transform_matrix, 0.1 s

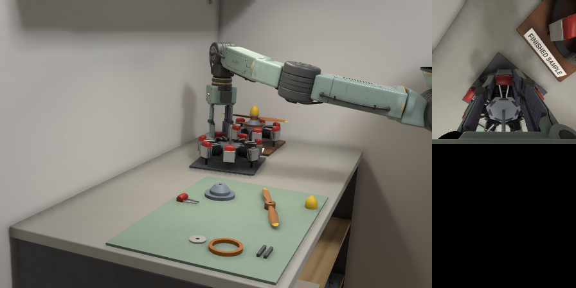R 861 -107 83, 0 0 -100, -70 -72 0, 36. Base. Camera 262 1408 442, 36 -90 -24, -92 -38 5
matrix: 0.716 -0.698 -0.003 0.861 -0.698 -0.716 0.004 -0.107 -0.005 0.000 -1.000 0.083; gripper: 0.036
base: 0.000 0.000 0.000

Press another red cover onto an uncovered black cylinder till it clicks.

matrix: 0.715 -0.699 -0.004 0.861 -0.699 -0.715 0.004 -0.108 -0.006 0.000 -1.000 0.084; gripper: 0.045
